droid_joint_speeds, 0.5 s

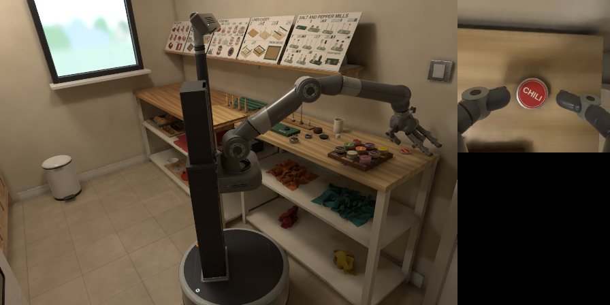R joints -2 49 -7 55 -2 66 34, 869 26 41, 36 13 -92, 49 -87 6, 53, tips 0 -39 162, 30 125 156, 0 37 164, -30 119 162. Torso joints 565. Base. Camera 3 -1243 675, 2 91 -42, 100 -5 -8

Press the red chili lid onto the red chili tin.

[0.01, 0.00, 0.02, 0.04, 0.03, -0.06, 0.00, 0.65, 0.000, 0.000, 0.000, 0.000, 0.000, 0.000, 0.000, 0.000, 0.000, 0.000, 0.000, 0.000, 0.000, 0.000, 0.000, 0.000]
